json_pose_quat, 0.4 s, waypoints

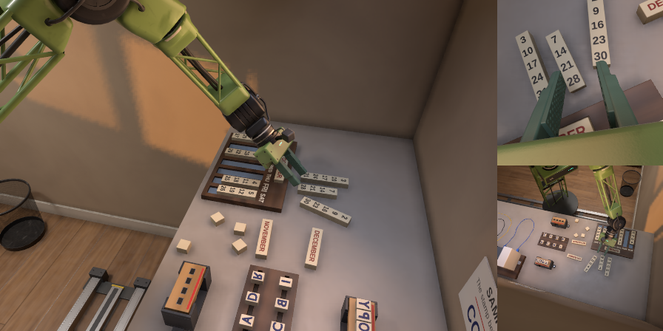R 1015 -121 60, 34 -64 -69, -88 -47 0, 38. Base. Camera 490 -624 702, 44 63 -64, 82 -57 0
{"arm": {"position": [1.015, -0.121, 0.060], "rotation": [0.201, 0.789, -0.473, 0.337], "gripper": 0.038}, "base": [0.000, 0.000, 0.000]}

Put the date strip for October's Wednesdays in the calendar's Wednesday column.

{"arm": {"position": [1.027, -0.218, 0.040], "rotation": [0.214, 0.765, -0.517, 0.320]}}
